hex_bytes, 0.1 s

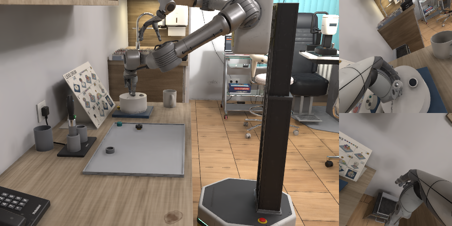R -118 195 2150, 0 100 0, -96 0 27, 104, tips 9 -10 133, 25 112 135, 7 113 135, -11 113 131. L -198 457 1831, 2 100 1, 28 0 -96, 20, tips 15 -31 134, 26 -67 135, 6 -67 135, -11 -47 60. Base. Camera 574, 0 30 95, 100 -1 0

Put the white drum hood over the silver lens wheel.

80080080080080080000080080080080080080080080080080080080080280482A800800800F17800800800800800800800800800800800800800800800
